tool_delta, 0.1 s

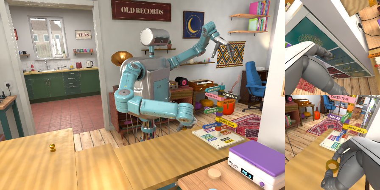R 204 416 814, -26 84 48, 88 0 48, 15, tips 17 24 106, 18 65 107, 6 44 65. L 543 64 1177, 0 100 0, -81 0 59, 96, tips 15 12 123, 21 -106 124, 4 -106 125. Base. Camera 559, -1 26 97, 100 3 0

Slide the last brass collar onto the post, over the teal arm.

R511540453498500503496t499503499i500496498m500501500 L500500500 B500500500
